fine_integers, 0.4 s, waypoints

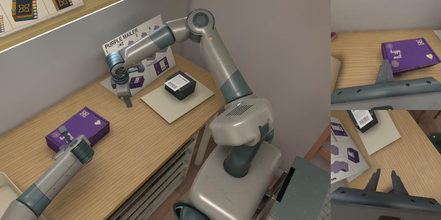R 605 -218 145, 0 -29 -96, -67 71 -21, 41. L 663 117 87, 67 -18 -72, -11 -98 15, 0. Base. Camera 10 509 1097, 33 -60 -73, -81 -57 10
60486,-21768,14515,10809,-28078,4088,4057,66346,11688,8667,27591,-702,10784,0,0,0,0

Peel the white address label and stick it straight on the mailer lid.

58128,-32166,14531,5537,-29389,6311,4057,66361,11711,7194,27817,-715,10446,0,-3,8,0
